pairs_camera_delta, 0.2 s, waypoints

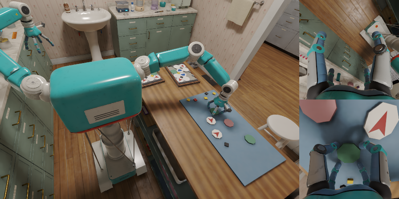R 448 75 975, -6 68 73, -82 -46 35, 66, tips 0 -40 123, 39 0 123, 0 39 123, -39 0 123. L -722 -352 935, -6 68 73, 91 -26 31, 126, tips 0 73 123, 73 0 123, 0 -73 123, -73 0 123. Base. Camera 768, 6 -67 -74

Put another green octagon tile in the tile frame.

R: position x=+0 y=-1 z=+0 grip=-10 thumb thumb_x=+0 thumb_y=+8 thumb_z=+0 index index_x=-9 index_y=+0 index_z=+0 middle middle_x=+0 middle_y=-8 middle_z=+0 ring ring_x=+8 ring_y=+0 ring_z=+0 | L: position x=+0 y=+0 z=+0 | base forward=+0 left=+0 turn_left=+0.0
